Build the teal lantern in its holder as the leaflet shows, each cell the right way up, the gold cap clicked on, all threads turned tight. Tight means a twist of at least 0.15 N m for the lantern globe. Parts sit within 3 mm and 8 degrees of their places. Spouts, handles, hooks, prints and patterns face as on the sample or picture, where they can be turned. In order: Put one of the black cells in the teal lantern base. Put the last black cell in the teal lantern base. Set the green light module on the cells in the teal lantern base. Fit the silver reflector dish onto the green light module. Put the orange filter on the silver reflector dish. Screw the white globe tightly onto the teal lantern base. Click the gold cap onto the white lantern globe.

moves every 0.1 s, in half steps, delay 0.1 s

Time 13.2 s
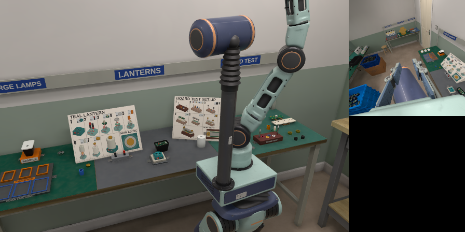C525 R525507486414547478474498597039e599561492

R426548606503502483500e476486528
R432558604500502483500e479490525
R437564600497502482500e480492524
R443572598495502484500e482492523
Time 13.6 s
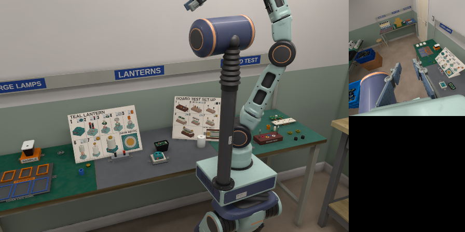C525 R510519508421557478474502597039e594558499

R449580597493502483500e483494520
R457588593491500484500e484494519
R461594593488502484500e483494517
R469596587487502485500e483494515
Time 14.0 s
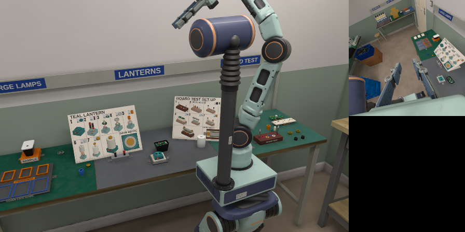C525 R500538529429565473475512596039e590557503

R477600581483504487500e482494513
R483606579482506489500e483496510
R490610574481508487500e480496510
R499616570479510488500e480494510
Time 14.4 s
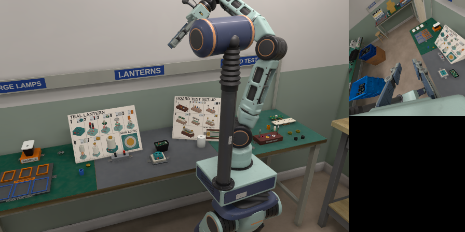C525 R496560546434566465479528594039e586555506

R504616564477512492500e479494508
R515620561474514492500e478494507
R519618553476518490500
R521622549474522492500
